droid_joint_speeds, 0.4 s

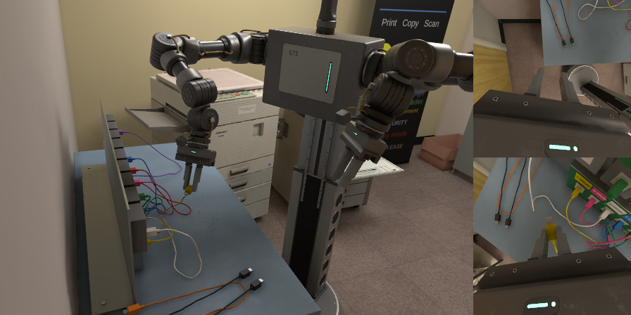R joints 93 20 -110 102 -58 -22 148, 579 -107 214, 38 14 -92, 34 -94 0, 17. L joints 115 55 -104 112 -71 11 105, 529 323 392, 24 -23 -94, -70 -72 0, 32. Torso joints 917. Base. Camera 1291 593 789, -72 -54 -43, -62 78 6

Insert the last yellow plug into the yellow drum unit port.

[-0.13, -0.45, 0.10, -0.87, -0.42, 0.04, 0.88, 1.00, -0.01, 0.00, -0.01, 0.00, 0.01, -0.01, 0.00, 0.71, 0.004, 0.000, 0.000, 0.000]
